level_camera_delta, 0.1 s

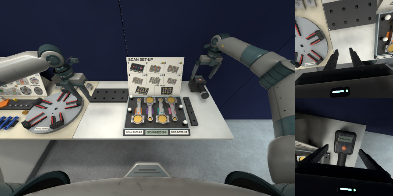R 417 479 611, 0 100 -1, 100 0 2, 128. L -372 448 372, 0 100 0, 100 0 0, 46. Base. Head 0 50. Camera 602, 0 77 64, 100 0 0

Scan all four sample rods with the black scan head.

R501536501500500500500 L500500500500500500500 B500500500 E499500
